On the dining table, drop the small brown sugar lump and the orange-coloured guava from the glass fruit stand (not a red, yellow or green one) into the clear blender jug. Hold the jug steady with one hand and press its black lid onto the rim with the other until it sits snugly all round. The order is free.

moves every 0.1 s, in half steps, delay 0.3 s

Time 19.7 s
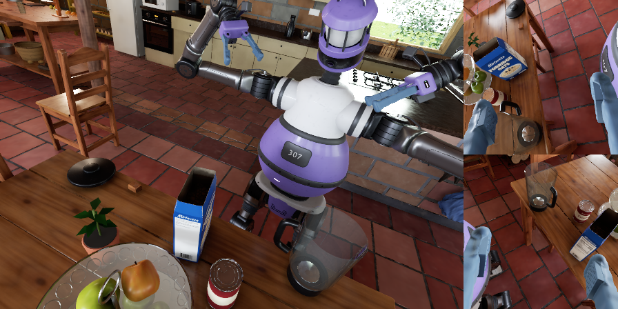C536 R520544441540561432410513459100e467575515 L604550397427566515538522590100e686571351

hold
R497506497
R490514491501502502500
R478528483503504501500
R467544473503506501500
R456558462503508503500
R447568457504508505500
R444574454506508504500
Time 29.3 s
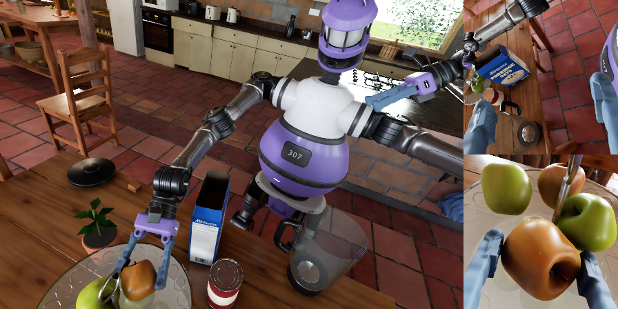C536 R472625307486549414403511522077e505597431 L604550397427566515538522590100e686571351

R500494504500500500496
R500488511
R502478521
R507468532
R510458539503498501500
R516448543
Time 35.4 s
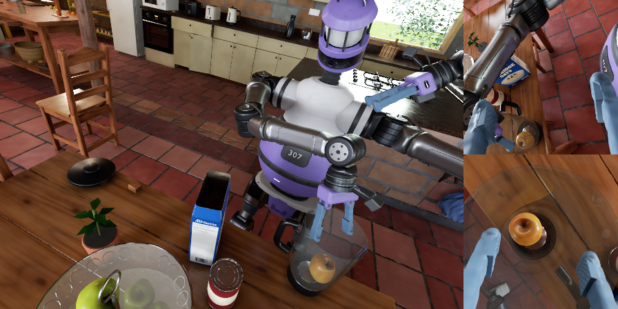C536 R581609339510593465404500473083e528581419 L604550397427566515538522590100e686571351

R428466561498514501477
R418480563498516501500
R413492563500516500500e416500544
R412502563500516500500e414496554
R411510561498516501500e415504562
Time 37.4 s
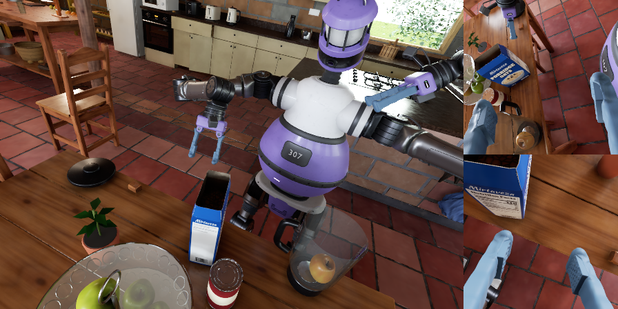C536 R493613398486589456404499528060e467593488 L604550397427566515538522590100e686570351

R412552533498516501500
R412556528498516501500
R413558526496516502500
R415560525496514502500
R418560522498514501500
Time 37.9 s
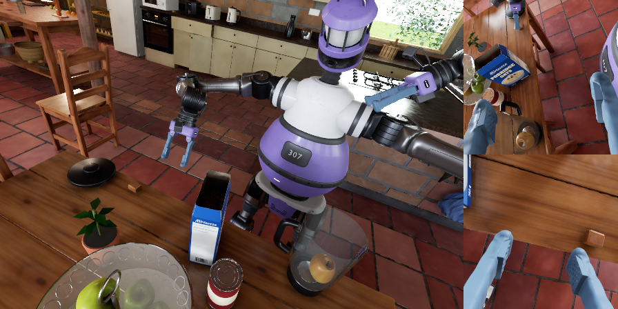C536 R468627408479588457410499543060e467596509 L604550398427566515538522590100e686571351

R425554518498514501500
R436546514498512501500
R456534508498508501500
R474522505498506501500
R488510503
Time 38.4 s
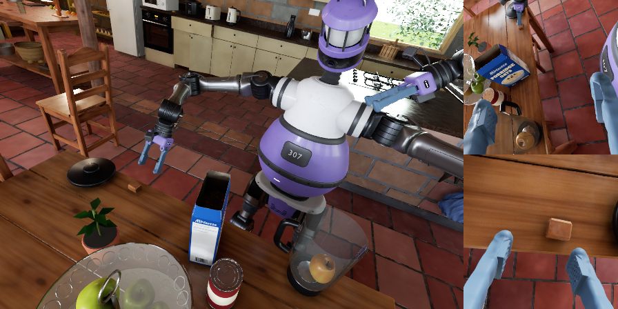C536 R443644415472587458417500556060e469598518 L604550397427566515538522590100e686571351

hold
hold
R498510496501494502500
R493522490501490502500
R489538483500486500500
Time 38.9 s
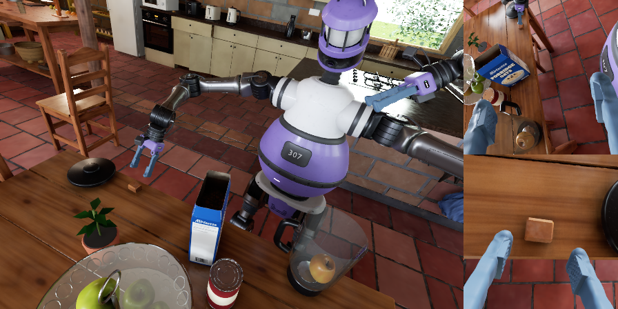C536 R438649416470586459419500559060e469599518 L604550397427566515538522590100e686571351

R487548479500484500500
R487546479500488500500
R490538481
R492526486500498500500
R495516493
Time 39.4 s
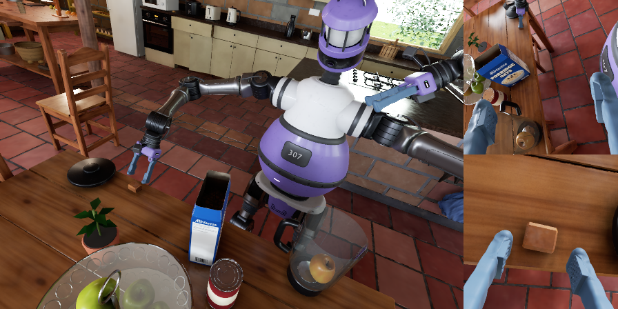C536 R436656413474586456414500550060e469602515 L604550397427566515538522590100e686571351

R498506496
hold
R500500500
R500500500500500500473
hold
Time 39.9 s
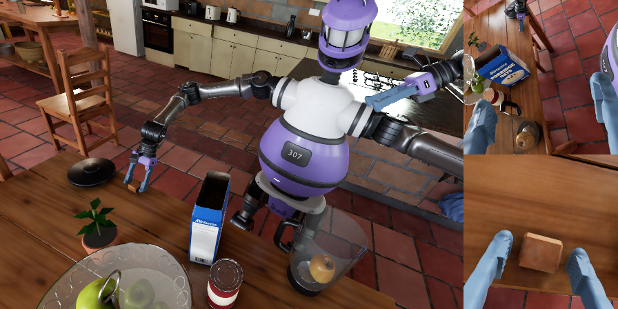C536 R434663410476586456412500548060e469606510 L604550397427566515538522590100e686571351

hold
hold
hold
hold
hold
hold
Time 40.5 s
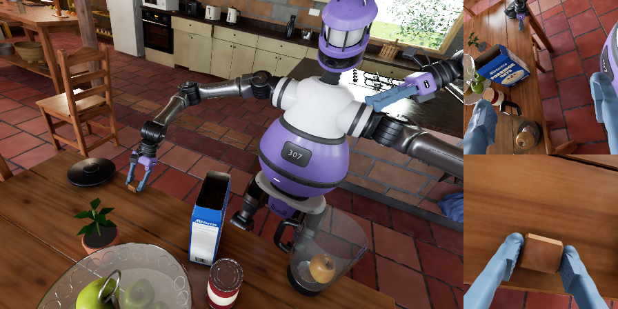C536 R434663410476586456412500548038e469606510 L604550397427566515538522590100e686571351

R501492502
R506482504e497486508
R519470503500498500500
R534458499500496500500
R552450495500492500500
R569446488502490499500
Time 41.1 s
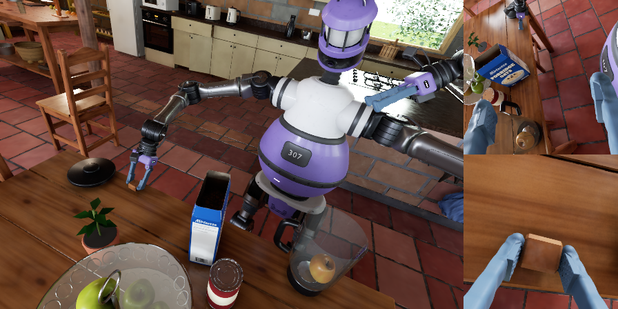C536 R434661410476586455412500548037e469604511 L604550397427566515538522590100e686571351

R580446484502488499500
R586448483502486499500
R588448482502486499500
R589448480502486499500
R588448478502486499500
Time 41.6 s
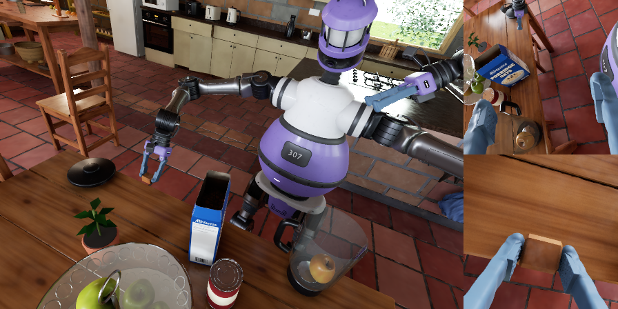C536 R450647408479586454409499541037e468601513 L604550397427566515538522590100e686571351

R588450478502488499500
R589450480504488498500e496492450
R588450478502486499500e497492447
R589450475502486499500e500490437
R589452475502486499500e504492431
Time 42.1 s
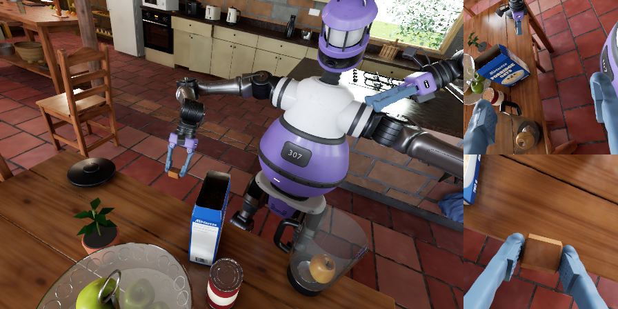C536 R475633402485587453404499529037e467600505 L604550397427566515538522590100e686571351

R589454473502486499500
R589454473502486499500
R589456469502486499500
R590458466502488499500
R588460463502488499500
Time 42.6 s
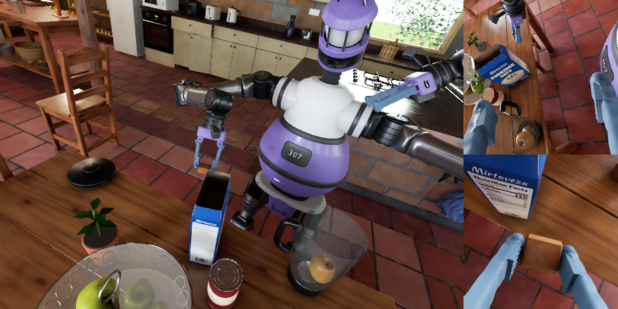C536 R500619395491588453401499516037e468597486 L604550397427566515538522590100e686570351

R588462461502486499500
R588466456501486497500
R586468453499486498500
R585472449500486500500
R585476445500488500500
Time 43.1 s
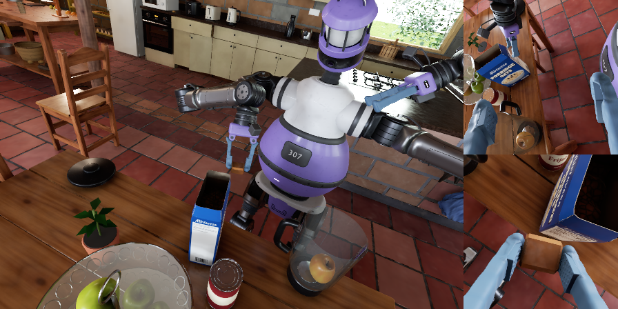C536 R525607385497589455400499503037e475592462 L604550397427566515538522590100e686570351

R584480441500488500500
R580484438500486500500
R579486436501486497500
R579488434501486497500
R578490432500486500500
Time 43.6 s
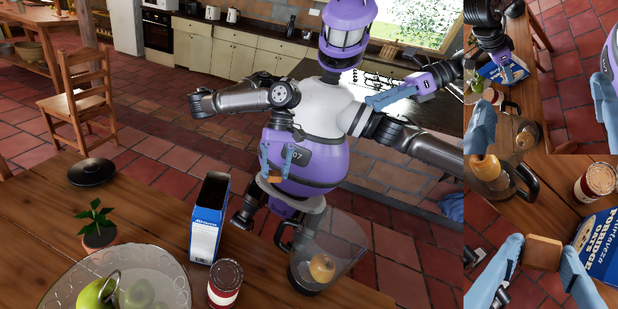C536 R549600370503590456400499491037e491585440 L604550397427566515538522590100e686570351

R575492431498488501500
R567492437497488499500
R555494446499490498500
R538496462500494500500
R522498475498496501500
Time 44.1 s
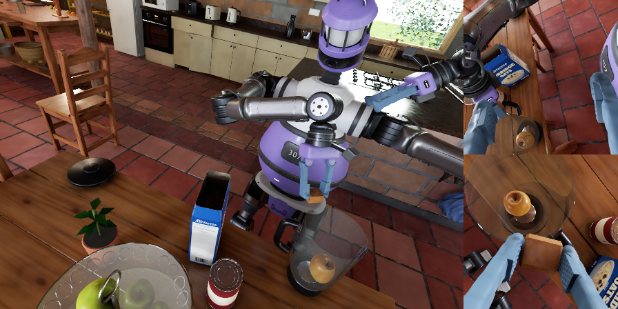C536 R571597351509591459403500478037e512578425 L604550397427566515538522590100e686570351

R510500487
hold
hold
hold
R499508498502500499500
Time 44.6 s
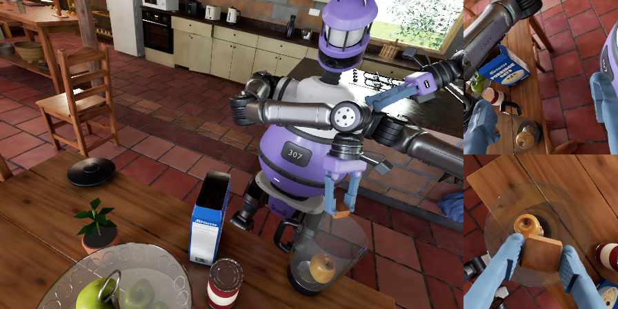C536 R581596342511591459404499472037e525575421 L604550397427566515538522590100e686571351

R501522493
R503540488503500501500
R505556485503500501500
R505562485504500500500
R505560485504500500500
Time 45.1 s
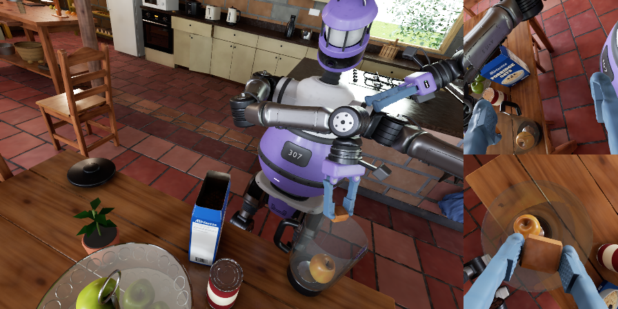C536 R581600341512591460404500472037e525576420 L604550397427566515538522590100e686571351

R503556488503500501500
R504550490503500501500
R502546490503500501500
R501542493503500501500
R502532495
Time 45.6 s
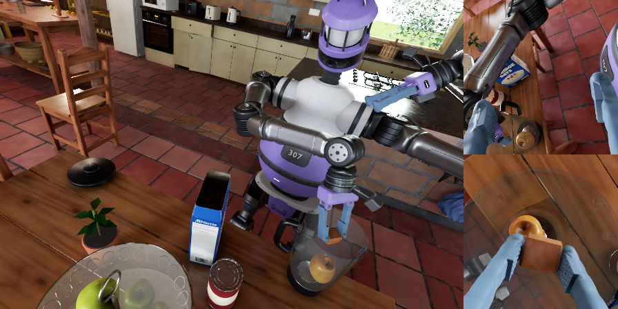C536 R582618337511593464404500472037e529584419 L604550397427566515538522590100e686571351

R502520495502500499513
R502510499
hold
hold
hold
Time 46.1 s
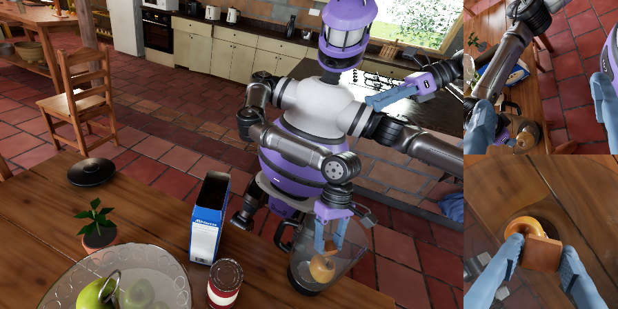C536 R583625335511593466404501472039e532587419 L604550397427566515538522590100e686571351

hold
hold
hold
R498490501
R497478503
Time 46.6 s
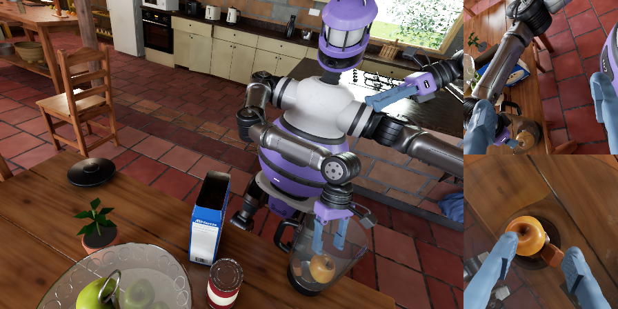C536 R582625335511593466404501472050e531587419 L604550397427566515538522590100e686571351

R498460510e494486500
R497442514e490478502
R490428522499502503500e484468503
R482422529499506503500
R469426539498510501500
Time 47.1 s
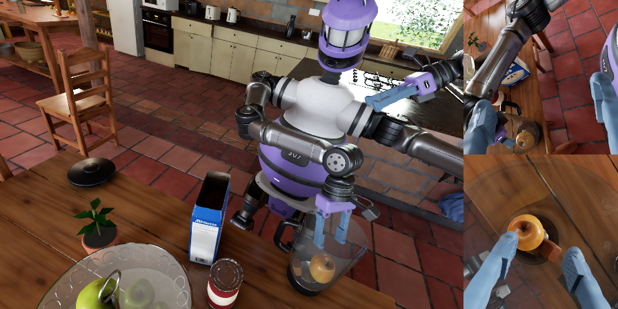C536 R582617337511593466404501472050e530584419 L604550397427566515538522590100e686571351

R454436550498512501500
R437450557498516501500
R425464560498516501500
R416480559498516501500 L497506497497502497500
R409492558498518501527e424516541 L491512495492504497500
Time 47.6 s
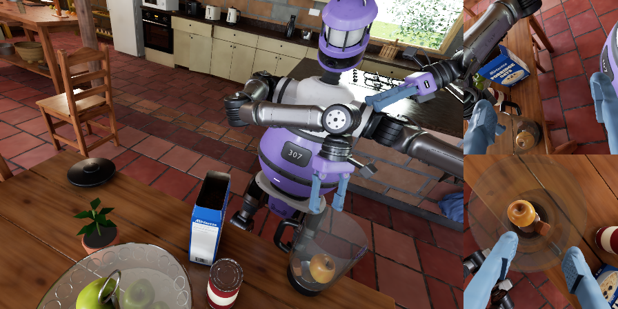C536 R571598349506592462402499482050e516576423 L604550397427566515538522590100e686571351

R406500555500518500500 L485520491486508493500
R405504553498516501500e424504556 L482530488480510489500
R404510551498516501500e420492568 L477538486475512487500
R404514551498516501500 L475544482472516486500
R406516550498518501500 L474544480471516484500
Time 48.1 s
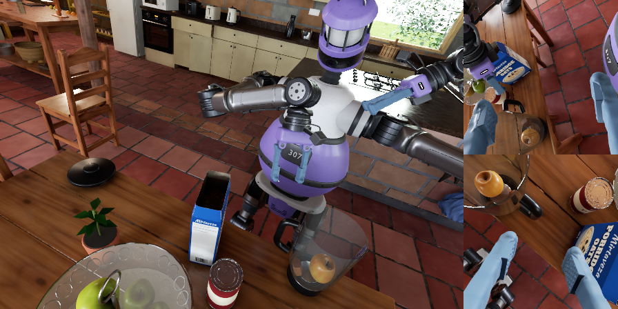C536 R549595364500591459400498496058e499579433 L602553396430570513543527586100e683571351

R405518549498518501500 L472544479471516484500
R405520547499516503500 L473544481470516485500
R405522547499516503500 L473544481470516485500
R406522544498516501500 L474544479472514486500e480488500
R405524542498516501500 L474544479472514486460e487484501
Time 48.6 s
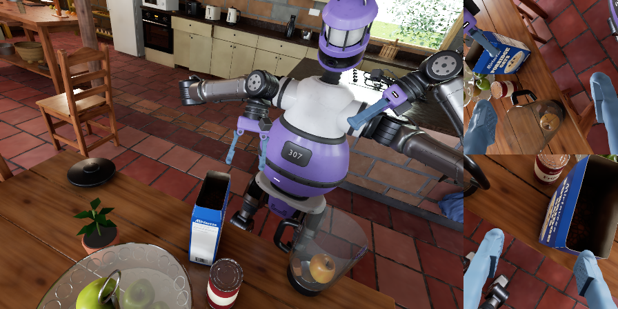C536 R523598378492590457401497513077e479581454 L594565391442582502560541569100e673570348

R405524542498518501500 L474542480470516485460e480482500
R406526544498518501500 L473540481470516485460e480478500
R405528542496516502500 L472542479472516486464e478484500
R404528540496516502500 L474542479472516486500e471492499
R404530540498516501500 L474542480470516486500e474486500
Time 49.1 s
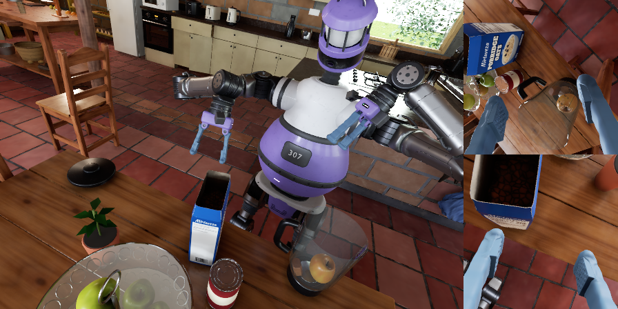C536 R494606392484589457405497530077e467587481 L586579385455588483577548543057e665566347

R406530540498518501500 L474542479470516485500e475480502
R406532540497518503500 L474542479471516484500e468490501
R405532538497516503500 L474540479472516486500
R405534538498516501500 L472540479470516486500e464494502
R405534538496518502500 L472542479470516486500e468478507
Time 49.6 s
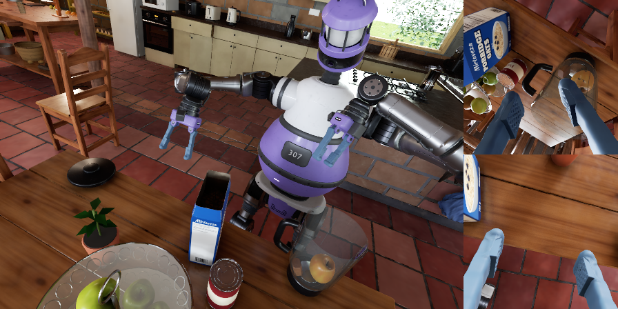C536 R470613403476587457410497544077e465589499 L579590379463587467587545519040e659563347

R404534536496518502500 L474540479471516484500e468478507
R404536536496516502500 L474540479471516484500
R406538533496516502500 L473540477470516486500
R405536531496518502500 L472540475472516486500
R406538529496516502500 L474540474472516486500
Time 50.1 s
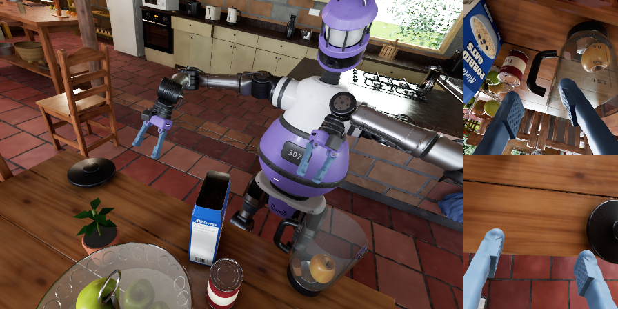C536 R443623414469586459418498558077e467590513 L571601373469580449594533494040e649560348

R404540530496516502500 L475540476470516486500
R405540527496518502500 L474538474472516486500
R407542522496518502500 L475536471474514485500
R417540515499514503500 L478534473477512488500
R429534511499512503500e496508471 L481530475482510493500
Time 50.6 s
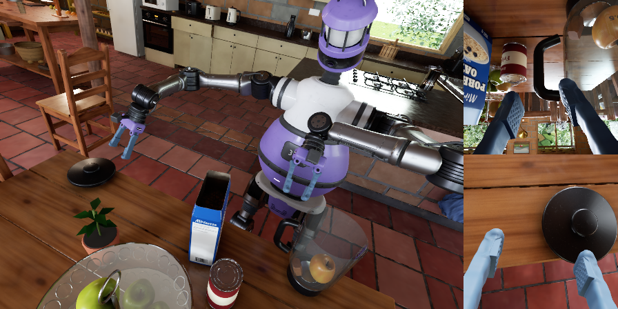C536 R416634423462584462429499570077e468592518 L563613366470567432595515472040e639562349

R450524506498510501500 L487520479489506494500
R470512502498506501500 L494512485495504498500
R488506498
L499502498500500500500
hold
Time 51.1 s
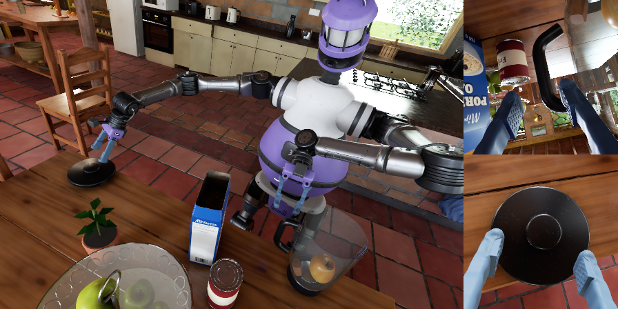C536 R397643426457583465438500578077e467595511 L558620360469558425592500462040e632564351

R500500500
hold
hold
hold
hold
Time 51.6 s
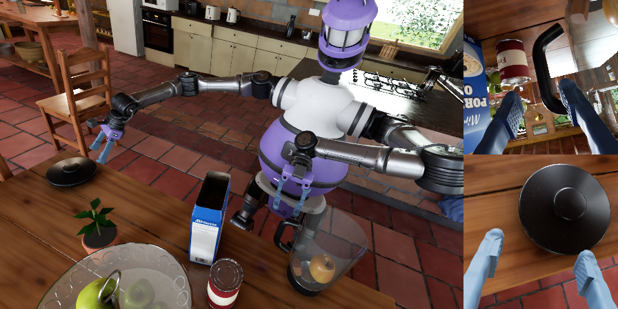C536 R396644426456583465438500578077e467596510 L558621359468557424592500462040e632564351

R490504496499502503500 L500506494494500502500
R477510492499504503500 L496512484489500505500
R460520488497508503500 L491522473485500506500
R445526484496510506500 L490528465482500508500
R440530482496510506500 L487528464483500507500
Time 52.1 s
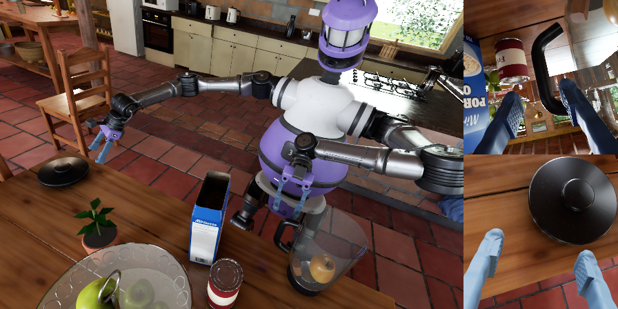C536 R394644426455582465439500579077e467596510 L558622358468555423592500462040e632564351

R443530483496510506500 L488522466489500505500
R456530484 L492514475
R470528486499504503500 L495508487
R481520491499502503500 L498502494
R489514494 L499500498
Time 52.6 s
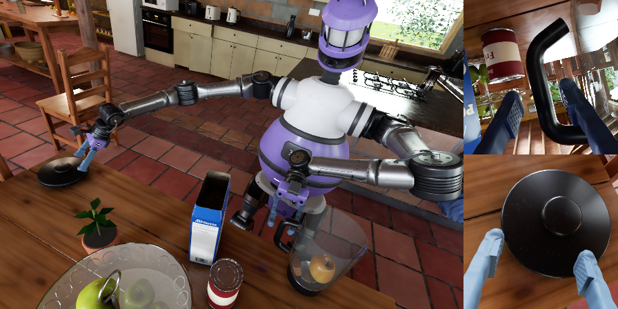C536 R380652422449580467446500584077e467600495 L554628349465542416592500462040e630569350

hold
hold
R500500500
R500500500500500500460 L500500500500500500460
R500500500500500500460
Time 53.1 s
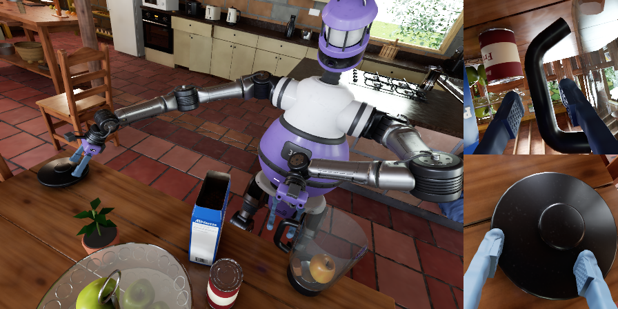C536 R376656420448579467446500584077e469602485 L554629348465542416592500462040e630569350

R500500500500500500460
R500500500500500500460
R500500500500500500460
R500500500500500500469
hold
hold
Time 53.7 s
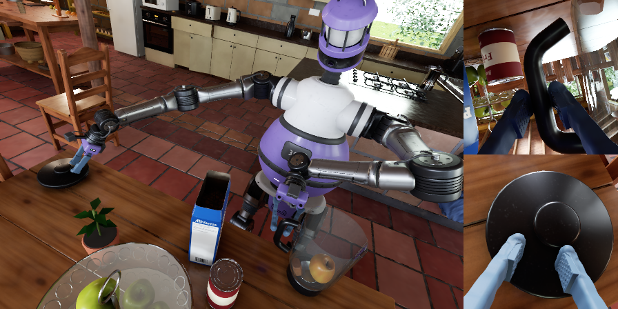C536 R376656420448579467446500584031e469602485 L554629348465542416592500462019e630569350

hold
hold
R500498500499502503540
R499496498497502503540
R497494499497504508540
R496492502494506511540
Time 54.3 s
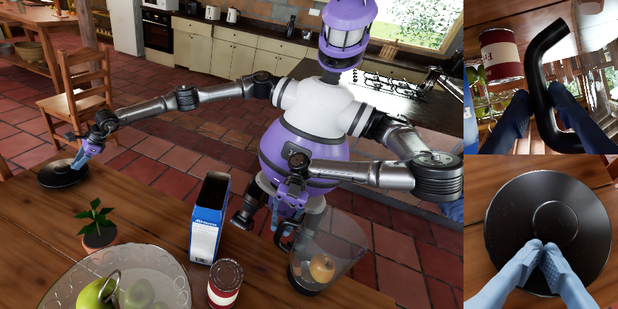C536 R376656420448579467446500584000e469602485 L554629348465542416592500462019e630569350

R496490502492506512540
R496488500492506512528
R490490496491506515500
R480494493492506516500
R469502489492506516500
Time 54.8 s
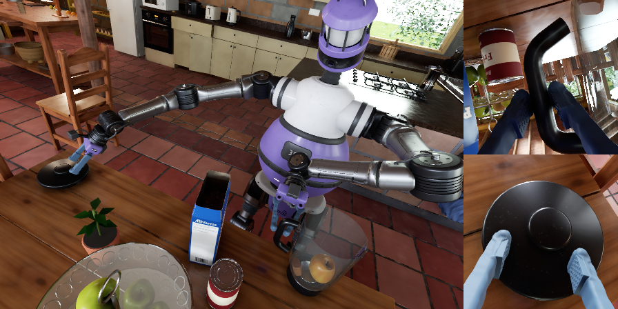C536 R375653420439572466451500587075e468602491 L554629348465542416592500462019e630569350

R462506488491508515500
R467510490494506511500
R475510491497502508500
R482510494
R492508497
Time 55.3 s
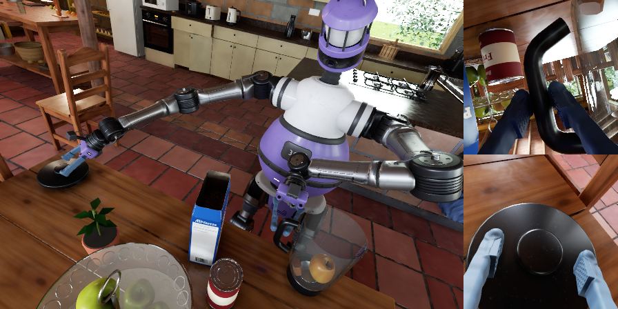C536 R368653418428559465456500590077e470605487 L554629348465542416592500462019e630569350

hold
R499500498
R497500499500502500460
R500500500500502500460
R500500500500500500460
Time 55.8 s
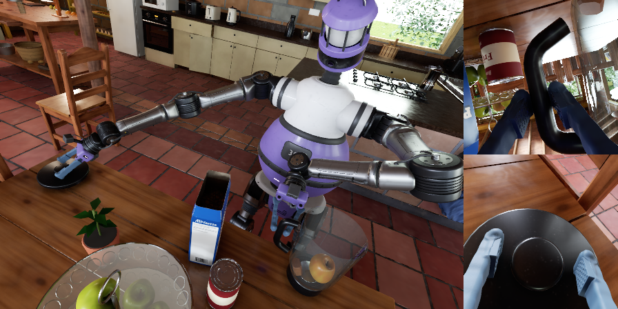C536 R365655416426557465457500590077e472605477 L554629348465542416592500462019e630569350

hold
R500500500500500500460
R500500500500500500490
R500500500500500500490
R500500500500500500490
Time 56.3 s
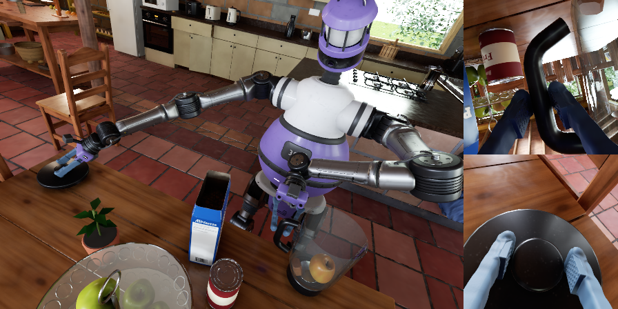C536 R365655416426557465457500590055e472605476 L554629348465542416592500462019e630569350

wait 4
R503494501
R504486500
R514474498500496500500
R529464492500492500500
R548454486500488500500
R564448477500484500500
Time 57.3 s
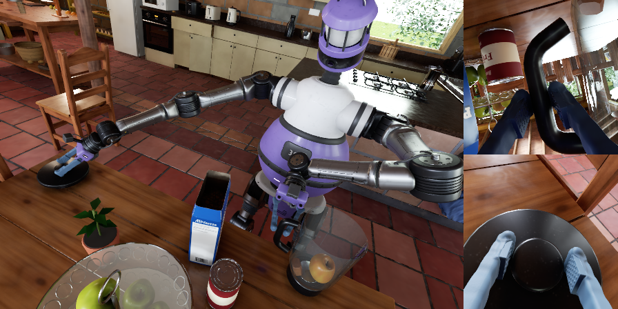C536 R365654416426557465457500590055e471605479 L554629348465542416592500462019e630569350

R577444472499482498500
R584444467499480498500
R587446465500478500500
R587446463500476500500
R587446463499476498500e496476528
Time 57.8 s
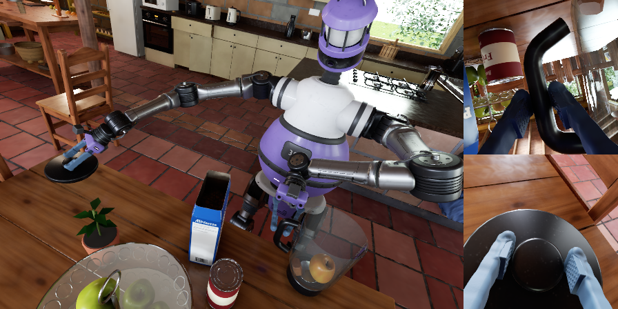C536 R380641411430557457447500585055e468601498 L554629348465542416592500462019e630569350

R587446463499478498500e497474523
R587446465500478500500
R588448463500476500500
R588448463499476498500
R591448464499478498500
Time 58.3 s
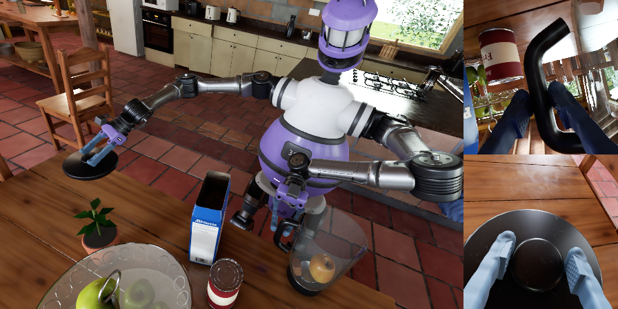C536 R404627402441557443430500572055e467595507 L554629348465542416592500462019e630570350

R591452464500478500500
R591454464500478500500
R592454466500478500500
R592454466500478500500
R594458465499478498500e498490475
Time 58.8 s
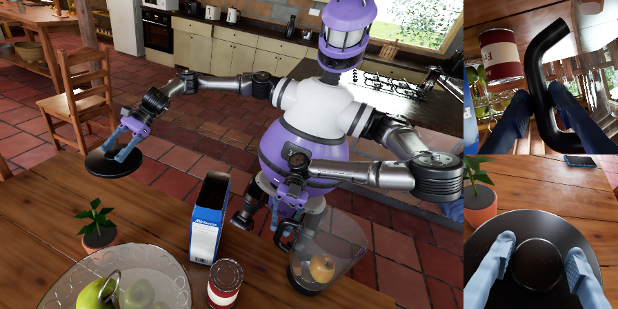C536 R431612391456557431416500554055e466592507 L554629348465542416592500462019e630570350

R592460466500478500500e498488470
R594462465500478500500e499490466
R596464464500478500500e500490459
R596466464500478500500
R596468464499478498500
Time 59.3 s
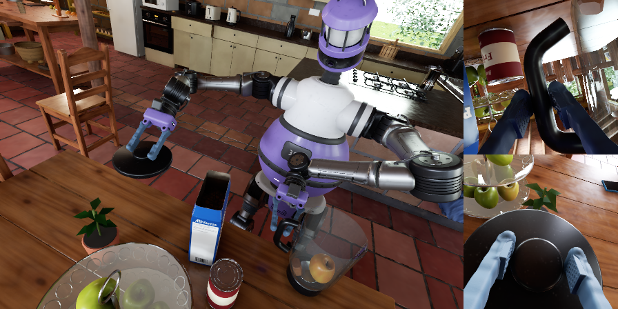C536 R457600381471558423406499535055e465590499 L554629348465542416592500462019e630569350

R596470466499478498500
R598472465500478500500
R598474465500478500500
R598476465500478500500e512486445
R598480465500478500500
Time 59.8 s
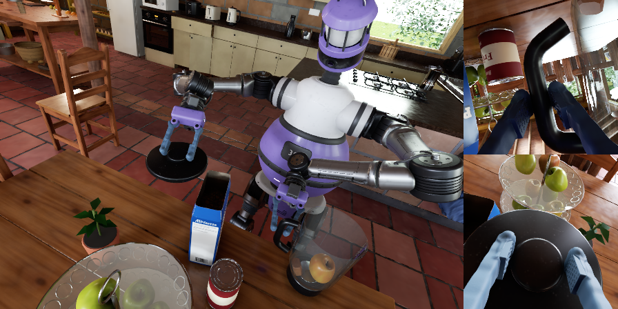C536 R484591371488558419401500515055e467588484 L554629348465542416592500462019e630569350

R599482467500478500500
R601484466499478498500
R601488466497478499500
R600492464498478501500
R601494466500478500500
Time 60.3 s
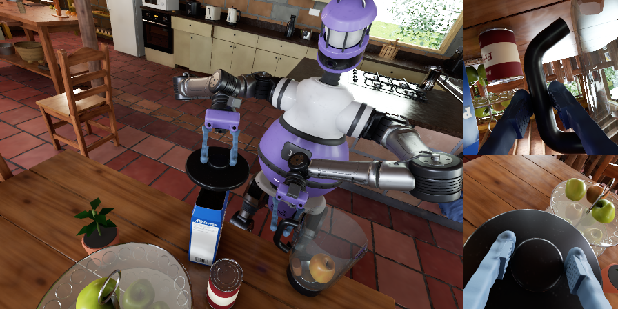C536 R509585362504558419400500495055e470585470 L554629348465542416592500462019e630570350

R601496466500478500500
R601500466500478500500
R601504466499478498500e544492445
R601506466497478499500
R599510467500478500500
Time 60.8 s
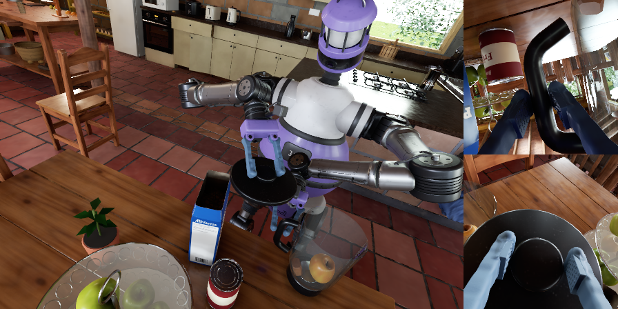C536 R540583350523558422404500472055e483583449 L554629348465542416592500462019e630570350

R600514469500480500500
R595516469498480501500
R588522472500480500500
R569526478499484498500
R549526483499490498500
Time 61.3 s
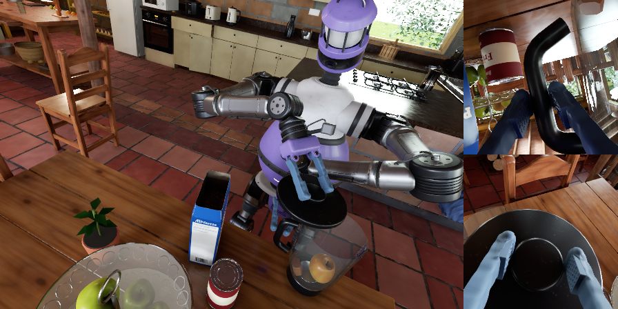C536 R566586341537558427411500455055e494583436 L554629348465542416592500462019e630570350

R527522491500494500500
R510518498
hold
hold
R500498500
